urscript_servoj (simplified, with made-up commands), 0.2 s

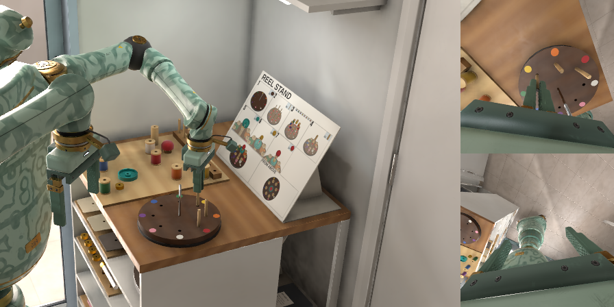R joints 130 42 -93 114 -101 122 -149, 376 -168 366, 0 0 -100, 0 -100 0, 110. L joints 103 79 -114 112 109 -87 60, 394 413 86, 1 0 -100, 0 -100 0, 7. Torso joints 352. Base. Camera 980 -1145 1086, -27 84 -47, 94 33 5
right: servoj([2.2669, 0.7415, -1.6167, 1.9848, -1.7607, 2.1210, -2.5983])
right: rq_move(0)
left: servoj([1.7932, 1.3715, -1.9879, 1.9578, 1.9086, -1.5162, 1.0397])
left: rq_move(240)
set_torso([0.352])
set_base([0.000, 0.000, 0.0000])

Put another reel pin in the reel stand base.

left: servoj([1.7792, 1.3654, -1.9906, 1.9512, 1.8936, -1.4964, 1.0340])
left: rq_move(255)
set_base([0.000, 0.000, -0.0003])
